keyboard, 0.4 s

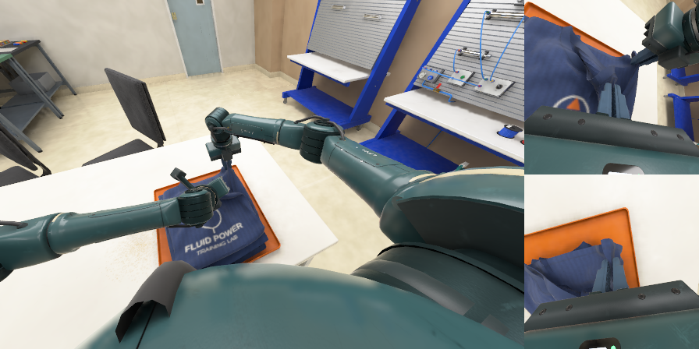R -136 471 498, -4 99 12, 90 -2 43, 7. L -157 437 356, -11 65 76, 84 -34 41, 4. Base. Camera 580, 0 72 69, 100 0 0

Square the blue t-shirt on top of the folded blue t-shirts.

R> a13 f2 s6 i2 l3 L> x3
